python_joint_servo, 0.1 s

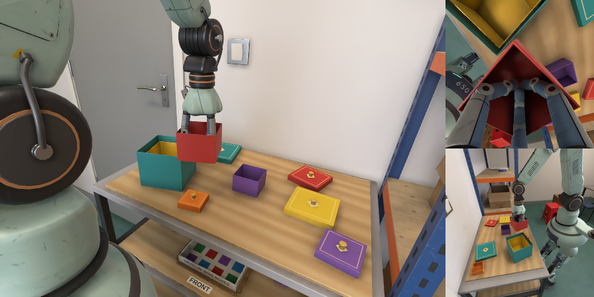R joints 12 6 129 1 38 54, 333 -74 165, -1 -1 -100, 39 -92 1, 6, tips 0 -12 146, 10 6 146, -9 5 145. Torso joints 285. Base. Camera -174 -293 417, 86 28 -43, 32 -95 3
arm.servo_j([0.206, 0.111, 2.250, 0.022, 0.663, 0.949])
arm.gripper.move(0.006)
arm.move_thumb(0.000, -0.012, 0.146)
arm.move_index(0.010, 0.006, 0.146)
arm.move_middle(-0.009, 0.005, 0.145)
torso.move(0.285)
base.move(0.000, 0.000, 0.000)

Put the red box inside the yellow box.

arm.servo_j([0.072, 0.127, 2.215, 0.010, 0.681, 1.106])
arm.gripper.move(0.061)
arm.move_thumb(0.000, -0.033, 0.150)
arm.move_index(0.033, 0.016, 0.150)
arm.move_middle(-0.037, 0.026, 0.149)
